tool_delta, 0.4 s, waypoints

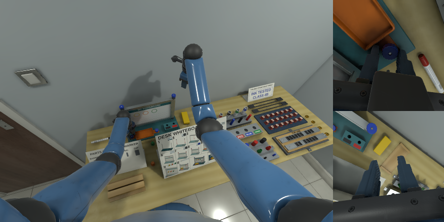R 106 523 612, 0 96 29, 48 -26 84, 33. L -247 879 480, 0 100 0, -53 0 -85, 33. Base. Head 0 52. Camera 918, 0 78 62, 100 0 0

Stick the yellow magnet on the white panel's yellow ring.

R500500500 L502505501500500410500 B500500500 E500500
